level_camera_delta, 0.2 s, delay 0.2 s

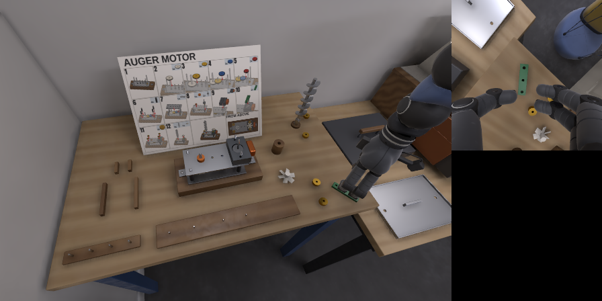R 378 528 293, -5 100 -6, -61 -8 -79, 31, tips 0 -28 159, 15 25 160, -15 24 160. Base. Camera 588, 3 80 60, 100 -4 0

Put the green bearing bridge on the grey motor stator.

R512516497500504500499t500501500i500501500m500502500 B500500500
